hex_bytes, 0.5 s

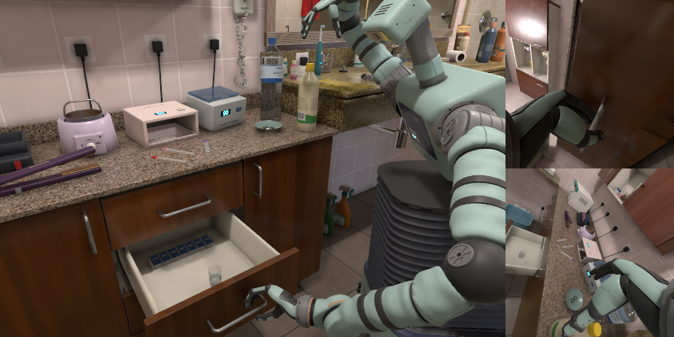R 201 27 1011, 0 100 0, -100 0 9, 81, tips 13 -10 103, 18 89 104, 3 90 105. L 3 613 550, -72 69 9, 55 65 -53, 22, tips 13 -22 105, 17 -57 105, 3 -56 105. Camera 673, 0 41 91, 100 1 0

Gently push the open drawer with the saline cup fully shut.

7FE8008008008008010008008008008008008008008008008097F084E800801801BAB800800800800800800800800800
